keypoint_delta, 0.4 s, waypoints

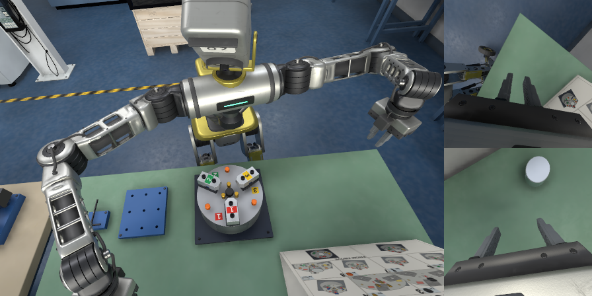R -275 634 4, -3 96 -28, -99 0 11, 77. L 445 576 430, 0 100 0, 41 0 -91, 23. Base. Camera 757, -5 81 58, 100 6 0

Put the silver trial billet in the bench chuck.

R446524432490492474492491484 L500500500500499500500499501 B500500500
